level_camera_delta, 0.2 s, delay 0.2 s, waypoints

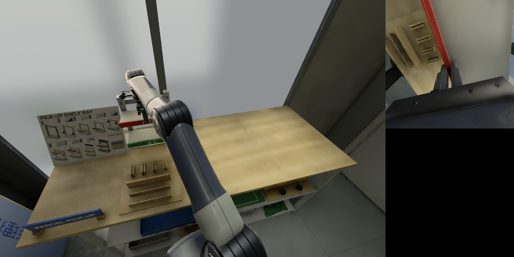R -238 510 627, -1 100 1, -24 -1 97, 9. Base. Camera 783, 0 67 74, 100 0 0

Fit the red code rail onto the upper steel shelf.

R499503499499500499491 B500499500
